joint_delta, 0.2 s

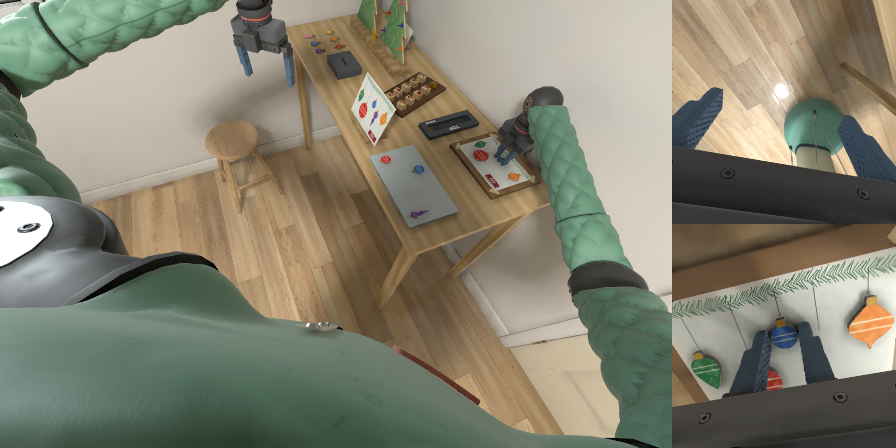R joints 45 20 -35 68 38 -99 70, 937 -245 26, 0 0 -100, -74 -67 0, 27. L joints 65 70 -61 115 84 -98 43, 676 432 308, 0 0 -100, 0 -100 0, 110. Torso joints 799. Base. Head 22 60. Camera 126 29 721, 46 19 -87, 38 -93 0

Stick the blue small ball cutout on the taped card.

R502502502505501494501500 E499500
